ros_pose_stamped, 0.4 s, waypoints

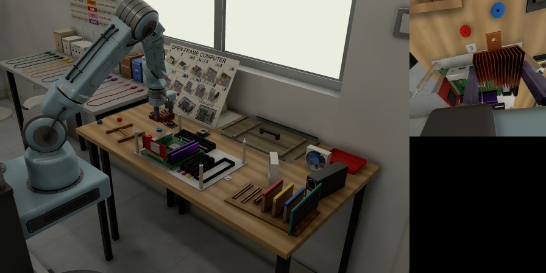R 516 43 103, 0 0 -100, 100 -3 0, 57. Base. Camera -375 -1029 742, 65 60 -46, 68 -73 0
pose: {position: {x: 0.5164, y: 0.0430, z: 0.1028}, orientation: {x: -0.716, y: -0.698, z: 0.000, w: 0.000}}
gripper: {position: 0.0572}
base: {forward: 0.0000, left: 0.0000, turn_left: 0.000}

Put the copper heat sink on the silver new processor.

pose: {position: {x: 0.4670, y: -0.0623, z: 0.1099}, orientation: {x: -0.711, y: -0.703, z: 0.000, w: 0.001}}
gripper: {position: 0.0479}
base: {forward: 0.0000, left: 0.0001, turn_left: 0.000}
